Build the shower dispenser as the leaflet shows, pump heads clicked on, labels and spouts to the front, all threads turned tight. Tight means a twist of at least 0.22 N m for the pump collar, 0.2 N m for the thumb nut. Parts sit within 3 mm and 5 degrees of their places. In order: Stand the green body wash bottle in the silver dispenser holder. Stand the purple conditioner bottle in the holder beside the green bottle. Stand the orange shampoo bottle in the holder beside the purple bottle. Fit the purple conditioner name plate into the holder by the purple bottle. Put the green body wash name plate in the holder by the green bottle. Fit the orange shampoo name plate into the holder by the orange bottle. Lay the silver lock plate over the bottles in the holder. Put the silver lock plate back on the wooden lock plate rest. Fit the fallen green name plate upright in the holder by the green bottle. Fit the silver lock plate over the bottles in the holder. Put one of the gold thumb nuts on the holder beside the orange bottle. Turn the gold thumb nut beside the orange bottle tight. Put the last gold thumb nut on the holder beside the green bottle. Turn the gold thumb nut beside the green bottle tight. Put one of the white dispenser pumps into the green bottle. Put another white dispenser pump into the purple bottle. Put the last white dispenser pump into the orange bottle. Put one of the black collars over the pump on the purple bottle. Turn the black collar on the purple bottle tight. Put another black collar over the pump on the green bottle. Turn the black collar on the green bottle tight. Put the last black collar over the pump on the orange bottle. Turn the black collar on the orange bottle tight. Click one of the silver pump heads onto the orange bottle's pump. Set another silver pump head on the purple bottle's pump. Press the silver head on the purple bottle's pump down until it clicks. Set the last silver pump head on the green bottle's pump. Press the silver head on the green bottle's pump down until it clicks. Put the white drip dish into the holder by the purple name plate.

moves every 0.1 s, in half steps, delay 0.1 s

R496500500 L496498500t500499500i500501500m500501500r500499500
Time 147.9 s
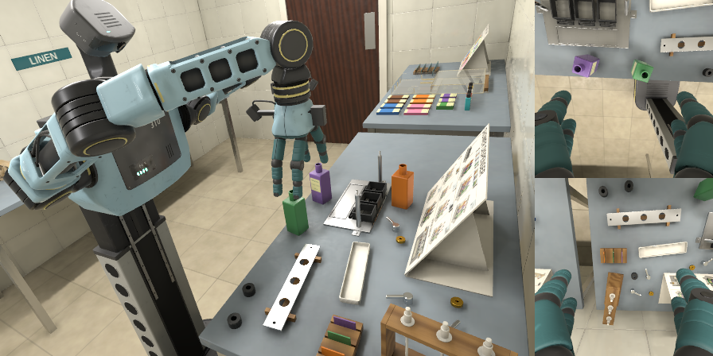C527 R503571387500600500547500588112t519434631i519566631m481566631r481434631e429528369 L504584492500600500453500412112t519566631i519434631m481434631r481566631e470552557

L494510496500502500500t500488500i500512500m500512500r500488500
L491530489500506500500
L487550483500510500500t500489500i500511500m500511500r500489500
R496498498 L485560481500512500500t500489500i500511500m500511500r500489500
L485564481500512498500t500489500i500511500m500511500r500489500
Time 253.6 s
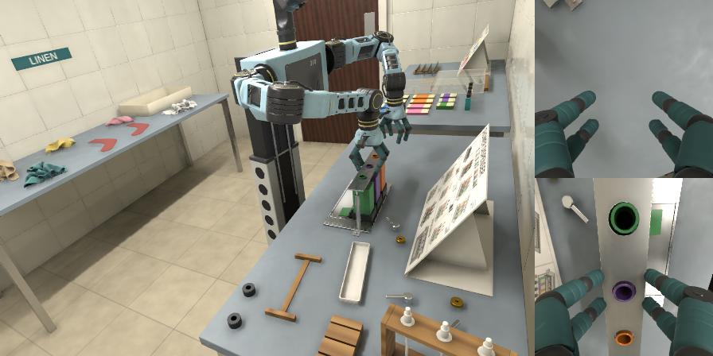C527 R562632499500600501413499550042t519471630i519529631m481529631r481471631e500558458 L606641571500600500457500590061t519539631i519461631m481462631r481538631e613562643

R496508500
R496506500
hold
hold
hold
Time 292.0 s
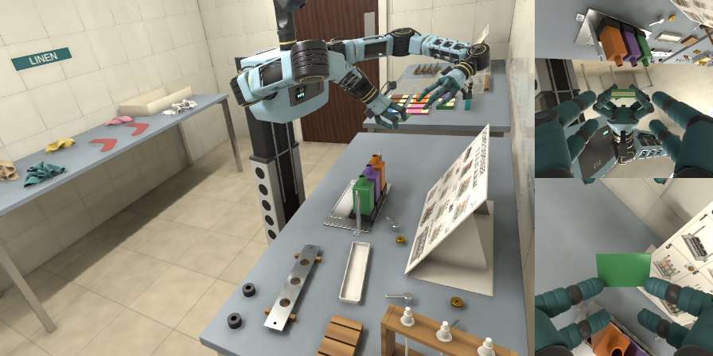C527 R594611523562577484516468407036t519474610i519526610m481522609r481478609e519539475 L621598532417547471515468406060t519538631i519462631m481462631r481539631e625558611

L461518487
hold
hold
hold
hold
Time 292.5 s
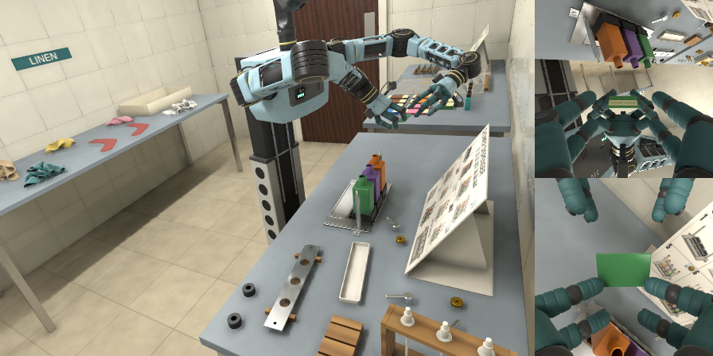C527 R594611523562577484516468407036t519474610i519526610m481522609r481478609e519539475 L614602529417547470515468406060t519538631i519462631m481462631r481539631e624559612

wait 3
R496498500
hold
hold
L484510497
L472520492
L463526490
L459524487
L461520487
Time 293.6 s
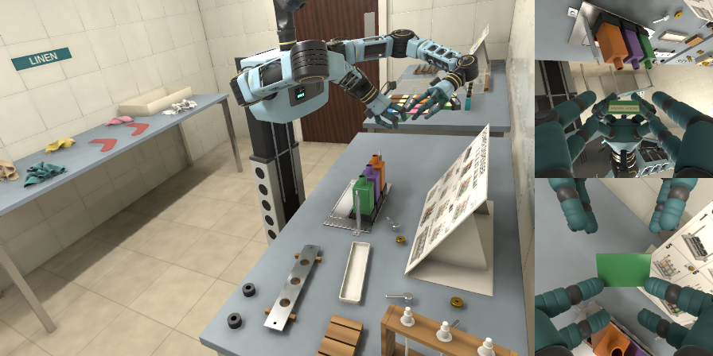C527 R594611523562577484516468407036t519474610i519526610m481522609r481478609e519539475 L611605529417547471515468406060t519538631i519462631m481462631r481539631e624560612

L467516490
L476510492
hold
hold
hold
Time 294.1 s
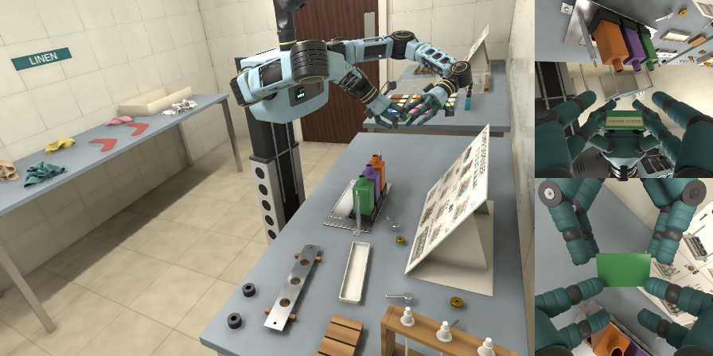C527 R594611523562577484516468407036t519474610i519526610m481522609r481478609e519539475 L605608527417547470515468406060t519538631i519462631m481462631r481539631e624561612

hold
Lt500495500i500505500m500505500r500495500
hold
Lt500495500i500505500m500505500r500495500
Lt500495500i500505500m500505500r500495500
L496498500t500495500i500505500m500505500r500495500
Lt500498500i500503500m500503500
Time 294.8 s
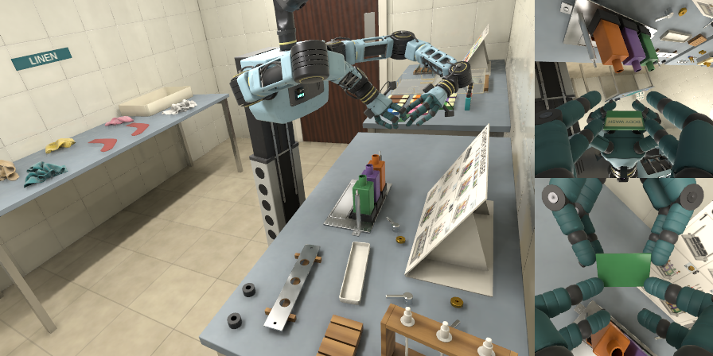C527 R594611523562577484516468407036t519474610i519526610m481522609r481478609e519539475 L605608526417547470515468407047t519531631i519468631m481468631r481533631e624561612

Lt500494499i500510499m500510499r500490499
Lt500490497i500517496m500518496r500481496
Lt500487497i500521494m500523494r500476494
Lt500504501i500494501m500502500r500498500
L496498502r500498500
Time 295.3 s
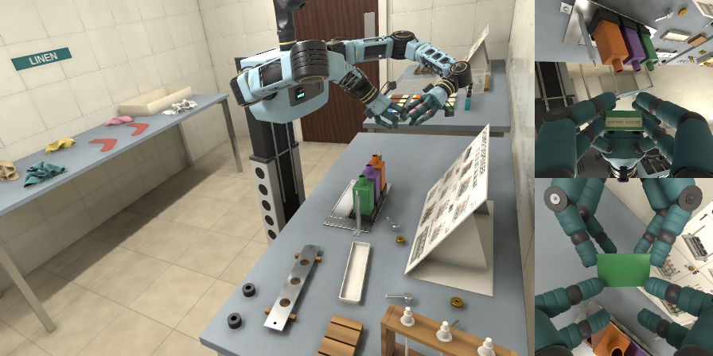C527 R594611523562577484516468407036t519474610i519526610m481522609r481478609e519539475 L605608526417547470515468407017t519519629i519486627m481470631r481530631e624561612

hold
Lm500503500r500496500
L496498500m500504500
Lr500494499
Lm500505500
Lr500494499
Rt500502499i500497499 Lr500493499
Rt500501500i500501500 Lm500506499
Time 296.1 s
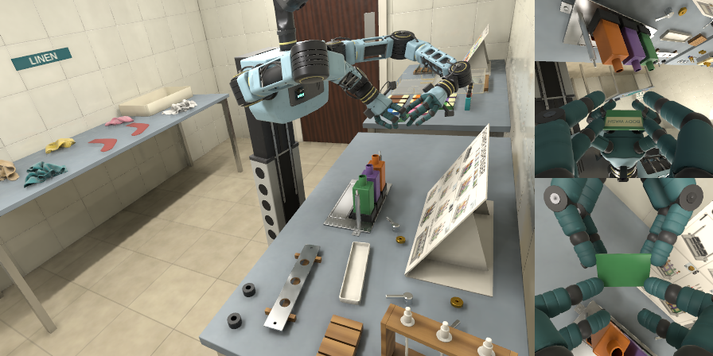C527 R594611523562577484516468407036t519474610i519526610m481522609r481478609e519539475 L605608526417547470515468407041t519529631i519472631m481469632r481531631e624561612

Rt500499501i500501501m500502500r500498500
Rt500497503i500503503m500504501r500496501 Lm500507499r500492499
Rt500489509i500511509m500513508r500488508
Ri500507506r500489508 Lm500507498
Lm500508498r500491499
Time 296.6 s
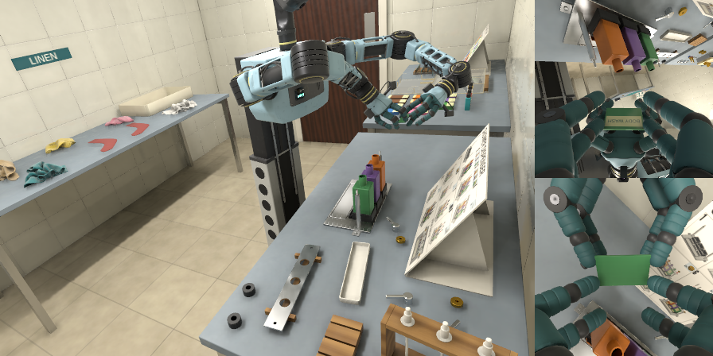C527 R594611523562577484516468407049t519467617i519532616m481529614r481472613e519539475 L605608526417547470515468407041t519529631i519472631m481469632r481531631e624561612

Rt500501499
Lm500509498
Lr500491498
Lr500490498
Lm500510498
Lr500490498
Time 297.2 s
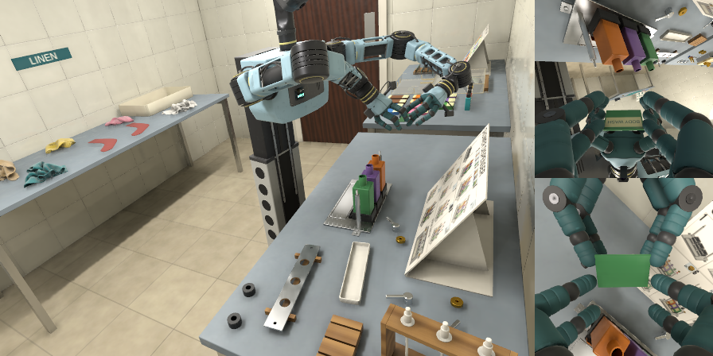C527 R594611523562577484516468407052t519466617i519534617m481534617r481466617e519539475 L605608526417547470515468407041t519529631i519472631m481469631r481531631e624561612

hold
R494498500 L498498502m500511498r500489498
R488490501 L506492504
R480478505 L516488507
R467462508 L523482510m500512498
R457450511 L527482512m500508499r500492498
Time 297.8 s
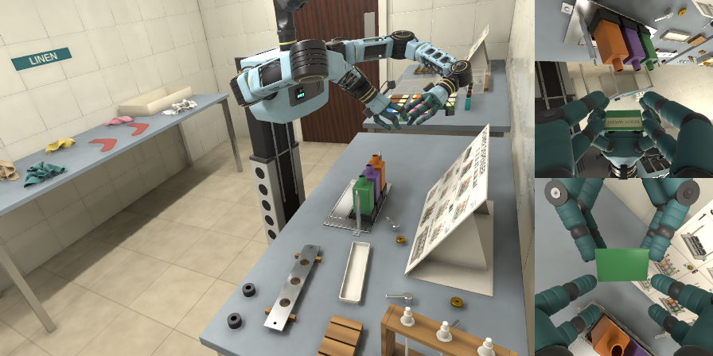C527 R593610523562577484516468407052t519466617i519534617m481534617r481466617e519538474 L606607527417547470515468407041t519529631i519472631m481471631r481529631e624561612

R453446513 L527480512m500496501r500504501
R455448511 L529480512m500493501r500507501
R467462508 L529480512m500493501r500507501
L527482510
L518488507
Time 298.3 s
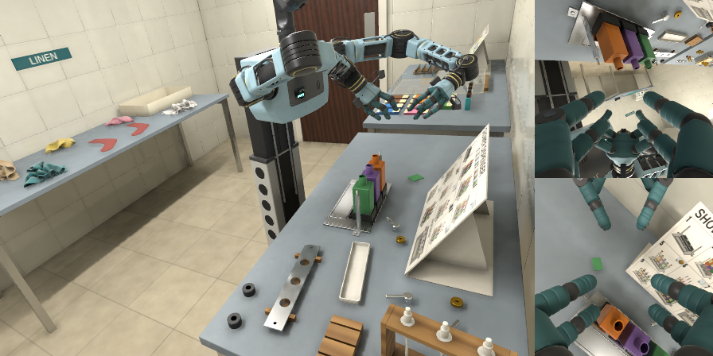C527 R585600526562577484516468407052t519466617i519534617m481534617r481466617e514533473 L613603529417547470515468407041t519529631i519472631m481473631r481527631e624560612

hold
R496498500 L502496502
hold
hold
hold
Rt500498502i500502502m500502502r500498502
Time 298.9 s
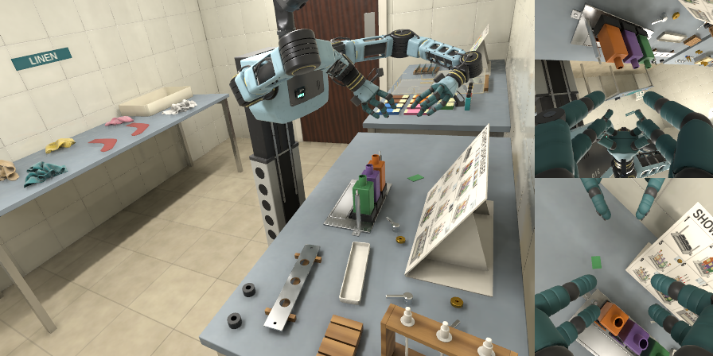C527 R584599526562577484516468407052t519466617i519534617m481534617r481466617e513532473 L615602530417547470515468407041t519529631i519472631m481471631r481529631e624560612

Rt500491508i500509508m500509508r500490508
Rt500480513i500520513m500520513r500479513
Rt500474511i500523512m500523512r500477512
Rt500479505i500519507m500519507r500481507
Rt500488501i500514502m500514502r500486502
hold
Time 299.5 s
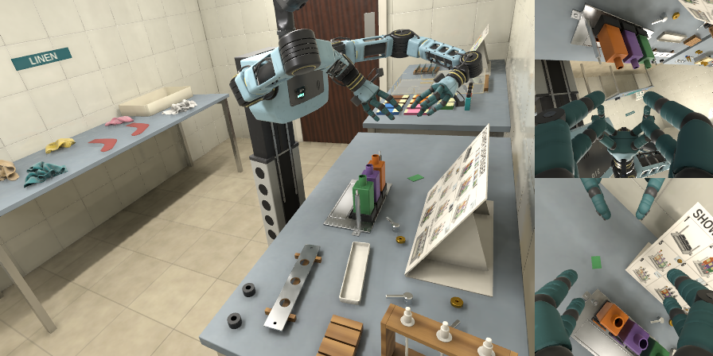C527 R584600526562577484516468407104t519438631i519558631m481558631r481442631e513532473 L616602530417547470515468407041t519529631i519472631m481471631r481529631e624560612

Rt500499500
hold
Lt500502501i500498501m500498501r500502501
Lt500511503i500489503m500489503r500511503
Lt500522503i500477503m500480503r500520503
Lt500529500i500468500m500470500r500531500
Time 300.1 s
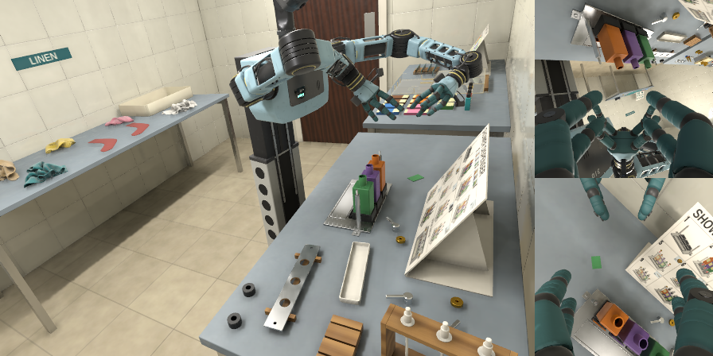C527 R584600526562577484516468407112t519434631i519566631m481566631r481434631e513532473 L616602530417547470515468407054t519536633i519466633m481466633r481534633e624560612

Lt500526497i500476498m500472498r500528498
Li500483497m500481497r500519497
hold
hold
hold
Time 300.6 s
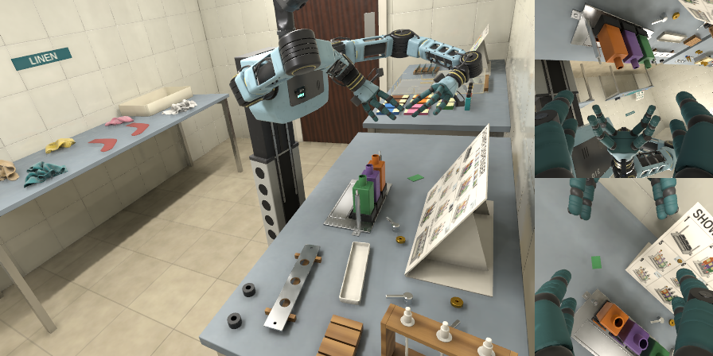C527 R584600526562577484516468407112t519434631i519566631m481566631r481434631e513532473 L616602530417547470515468407112t519566631i519436632m481435631r481565631e624560612

R496470500 L492518499501504492500t500488500i500511500m500511500r500489500
R496440500 L490540499503508484500
R496402500 L488558501503514478500t500489499i500510499m500511499r500489499e501500482
R496378500 L486566503502516474500t500489500i500509499m500510499r500490499e503498478
R496376502e464452506 L488570503502518470500t500488496i500510500m500511500r500489500
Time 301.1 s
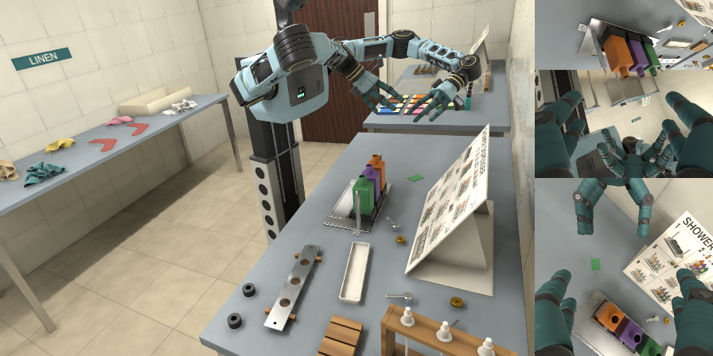C527 R584589526562577484515468407112t519434631i519566631m481566631r481434631e511529472 L615609530419554475508468406090t519553631i519446632m481446631r481554631e625560611

R496392502 L488570505500520468500t500488490i500511495m500512493r500488493
R498426502 L490570505500522468500t500483483i500511489m500512488r500487488
L492572505500522468500t500486485i500516483m500516482r500483482
R498484500 L494572506500524468500t500495494i500514485m500513486
L494572506498526466500t500497497i500505494m500505494r500495494
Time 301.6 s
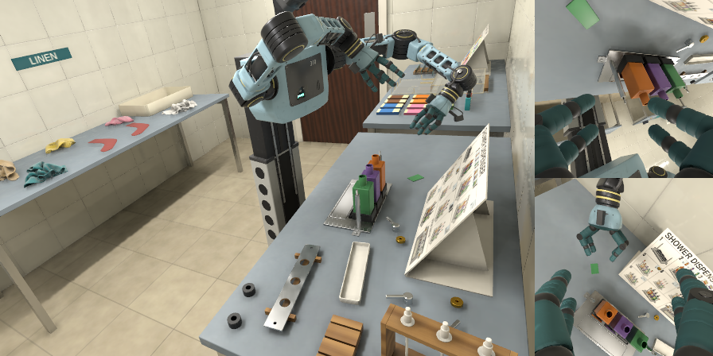C527 R584573526562577484516468407112t519434631i519566631m481566631r481434631e505522473 L613624532430570486488469406048t519529614i519466619m481467618r481533618e625560607

L496570506496528466500t500500499i500502497m500501498
L496570506496532464500t500496498i500502501m500503500r500498500
L498570506494534464500t500499499i500503497m500502498r500498498
L500570504494536462500t500497499i500505498m500506498r500494498
L502568500492540463500t500501500i500499500m500499500r500501500
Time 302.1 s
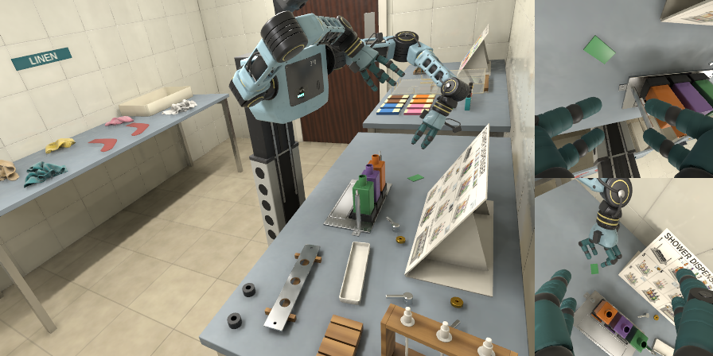C527 R584572526562577484516468407112t519434631i519566631m481566631r481434631e505521474 L613639533446584497461473412039t519527612i519472614m481472613r481528613e625562603

L502566498492542463500i500499499m500499499r500501499
L502560496490544463500i500499499m500498500
L502556494490544463500
L501552490488544465500e496498468
L501548488488546465500
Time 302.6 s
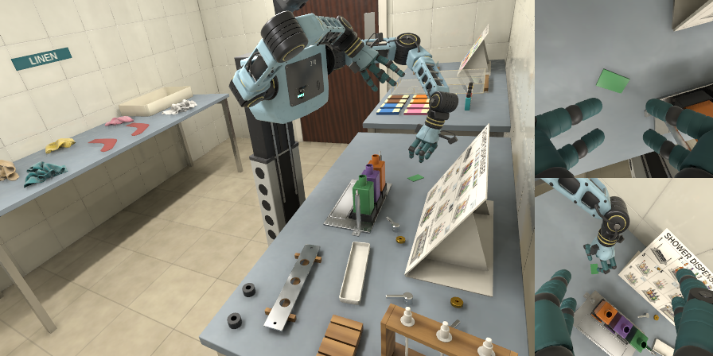C527 R584572526562577484516468407112t519434631i519566631m481566631r481434631e505521474 L615652532469595505431482430040t519528612i519472613m481472613r481528612e624563597

L499544484488546467500
L499538482488548467500
L495534478488546469500
L495528478488544471500
L495518484491532481500
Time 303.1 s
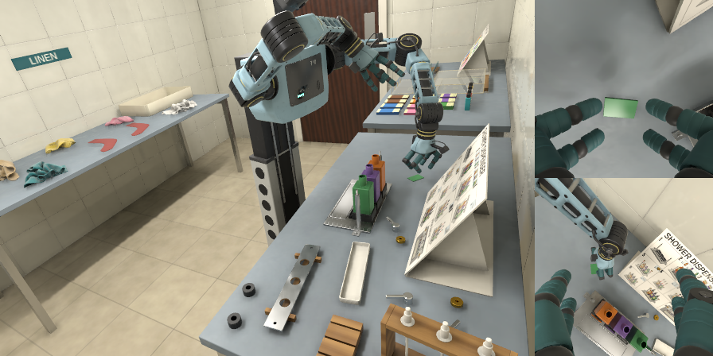C527 R584572526562577484516468407112t519434631i519566631m481566631r481434631e505521474 L616661529493600503410495457040t519528612i519472613m481472613r481528612e623563591

L495510492495518490500
hold
hold
L498498500
hold
hold
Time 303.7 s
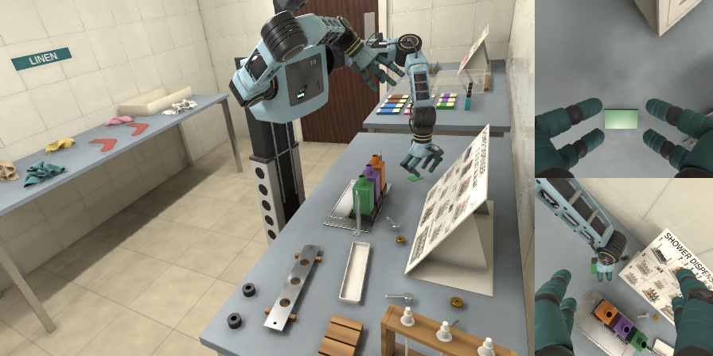C527 R584572526562577484516468407112t519434631i519566631m481566631r481434631e505521474 L615663527499600500405500467040t519528612i519472613m481472613r481528612e623563589

hold
L500498500
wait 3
L500520502
L504540502500500498500
L504552502
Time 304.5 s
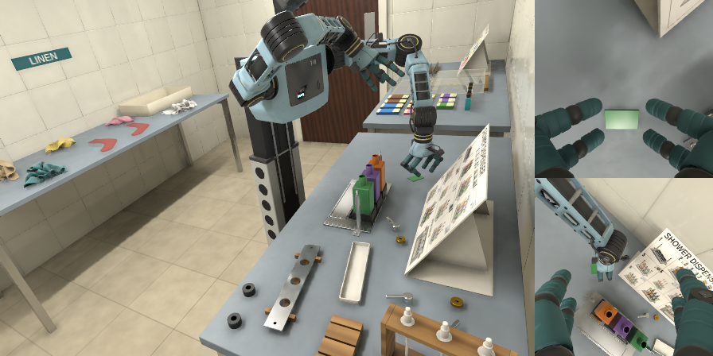C527 R584572526562577484516468407112t519434631i519566631m481566631r481434631e505521474 L616664527499600500406499467040t519528612i519472613m481472613r481528612e623564588

L500550502
L498534500
L498518502
hold
hold
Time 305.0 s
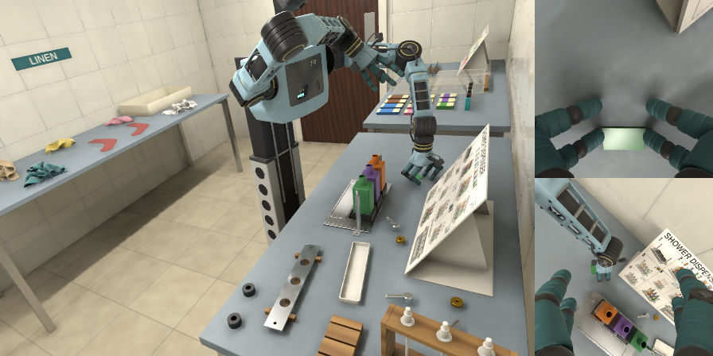C527 R584572526562577484516468407112t519434631i519566631m481566631r481434631e505521474 L616672527500600501406500467040t519528612i519472613m481472613r481528612e621569586

hold
L498500500
hold
L498502500
Lt500497497i500502497m500502497r500497497
L496504500
Li500503498m500503498r500497498
Lt500497499i500503498m500501500r500500501
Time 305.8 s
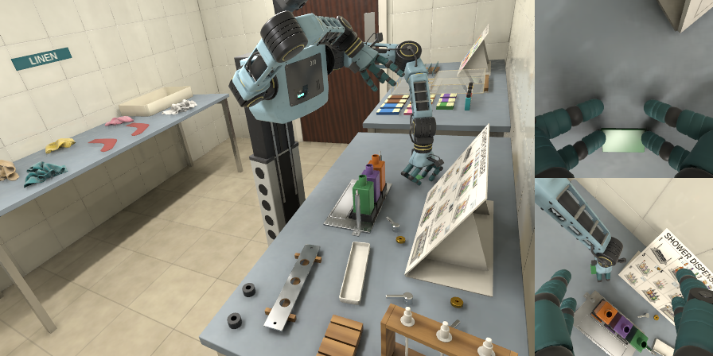C527 R584572526562577484516468407112t519434631i519566631m481566631r481434631e505521474 L616673527500600501406500467035t519525610i519474610m481474611r481526610e621569586

Lt500499500i500503500m500503499r500497499
Lt500498499i500504499m500505498r500495498
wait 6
L498496500
L498490500
L498482500
L498474500
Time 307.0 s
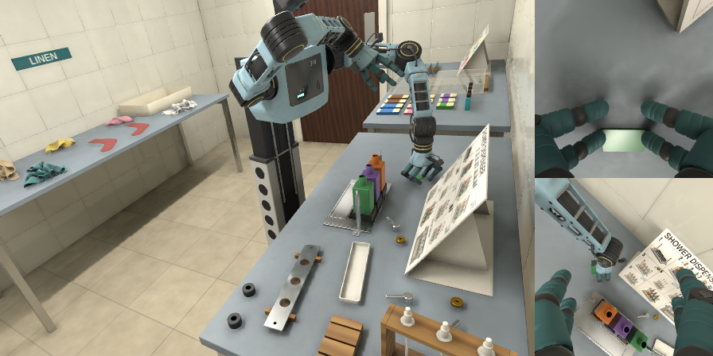C527 R584572526562577484516468407112t519434631i519566631m481566631r481434631e505521474 L616672527500600501405500467028t519523608i519479609m481474611r481526610e621569586

L498470502
L498470502
L498476500
hold
hold
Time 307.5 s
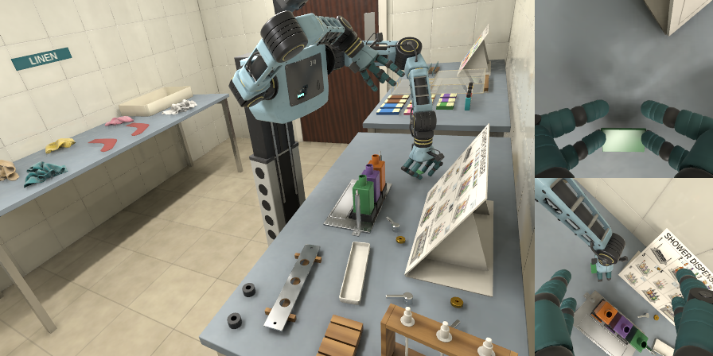C527 R584572526562577484516468407112t519434631i519566631m481566631r481434631e505521474 L616667527500600500406500467028t519523608i519479609m481474611r481526610e622566588

hold
hold
R504514498516514505500t500506500i500494500m500494500r500506500 L488496505497482510500
R512528497533528510500t500512500i500488500m500488500r500512500 L479492509492464524500
R522544495553546517500t500512500r500512500 L469486510489442539500
R528552494565558522500t500511499i500490499m500490499r500511499 L465482512489424549500
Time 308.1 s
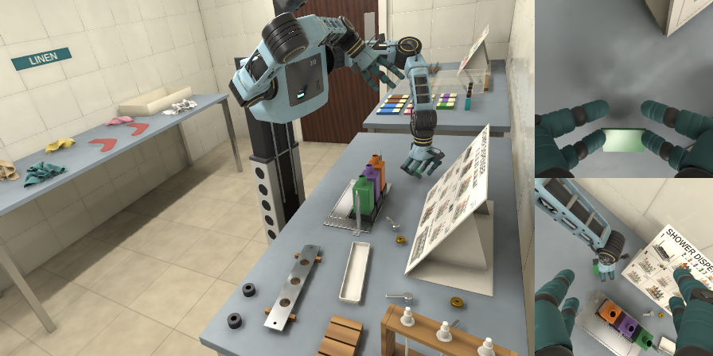C527 R585574525559579486511475404104t519440631i519560632m481561632r481439631e506523473 L615666528496600499408495460028t519523608i519479609m481474611r481526610e623566590

R533554492572568527500t500511500i500490500m500490500r500511500 L467474510490414556500e508512567
R533552492574574527500t500512500i500490500m500489500r500511500 L474466506490408559500
R533548490572578527500t500506500i500489500m500488500r500512500 L486458503492406560500
R533546488570580527500t500505500i500490500m500490500r500505500 L496450502494408560500
R535542484568580526500t500504500i500497500m500496500r500505500e517552491 L508444503494410560500
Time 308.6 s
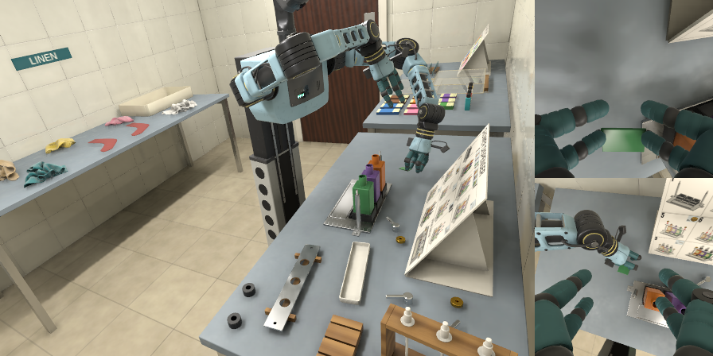C527 R592585524541591504466520408071t519458631i519545632m481544631r481456631e512535470 L609661529465592480453464419028t519523608i519479609m481474611r481526610e624568604

R537540482566582528500i500496500m500497500r500503500 L520440501496412560500
R539534478566584528500t500509500i500487499m500487499r500515499 L530436502496414558500
R542532475564586528500t500501500i500498500m500498500r500502500 L540432503498416558500
R544528469562586528500 L548428505498420558500
R544526465560586528500i500504500 L554424507498422558500
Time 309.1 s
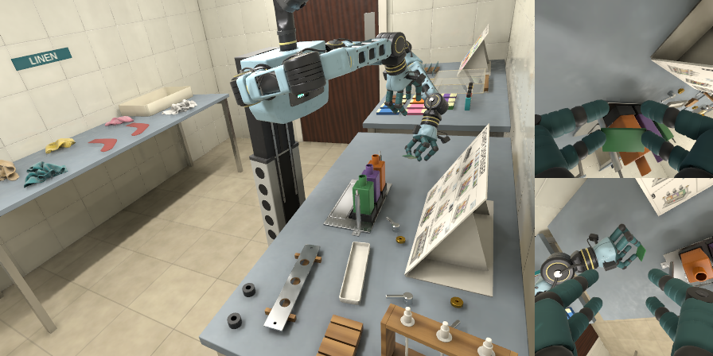C527 R600593521532591527418541459053t519465631i519534631m481534631r481467631e515545469 L613649528453573451524457413028t519523608i519479609m481474611r481526610e622569619

R547524459558586528500 L559422510496426558500
R547522455556584528500 L561422512496428556500
R543518455553578523500 L557432514497440548500
R537516460543566519500 L547444511498452538500
R529522480529544512500 L530462508496470524500
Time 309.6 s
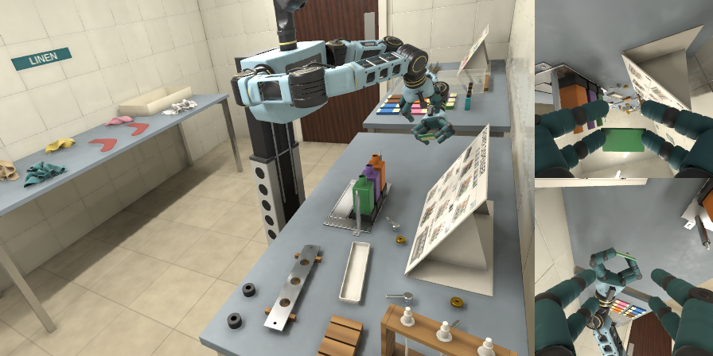C527 R610598514536583544407525528059t519462631i519538631m481537631r481463631e516554468 L625634530460555427577477440028t519523608i519479609m481474611r481526610e619567632

R524532502
R525546522
R526556534
R526556534 L498498500500500502500
R522550531
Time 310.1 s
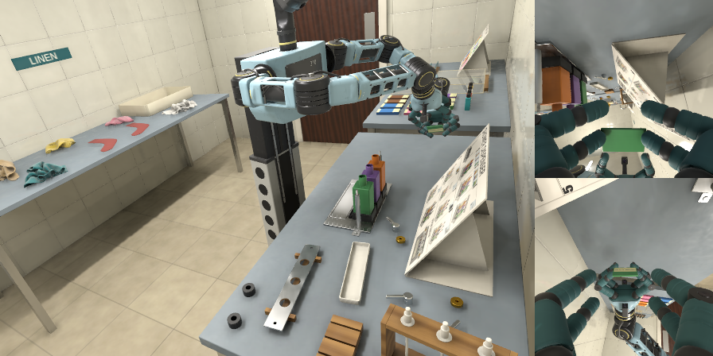C527 R616605514540579547413515548059t519462631i519538631m481538631r481463631e519559471 L629629531464550421586485452028t519523608i519479609m481474611r481526610e617567635

R513532521
hold
hold
hold
hold
